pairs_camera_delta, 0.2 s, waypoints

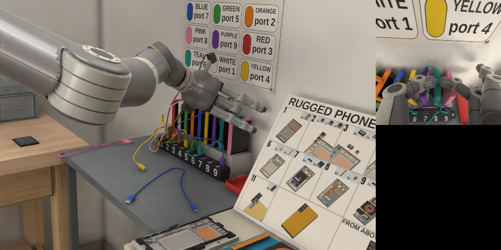R 120 -42 1176, 70 38 60, 55 25 -80, 4, tips 0 -16 159, 30 96 176, 0 12 161, -30 101 174. Base. Camera 473, 4 -96 -29

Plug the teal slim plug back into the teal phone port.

position x=+0 y=+1 z=+0 rotation rx=-0.2 ry=+0.0 rz=+0.1 grip=-1 thumb thumb_x=+0 thumb_y=-2 thumb_z=-2 index index_x=+0 index_y=+23 index_z=-15 middle middle_x=+0 middle_y=+2 middle_z=-1 ring ring_x=+0 ring_y=+20 ring_z=-14 | base forward=+0 left=+0 turn_left=+0.0
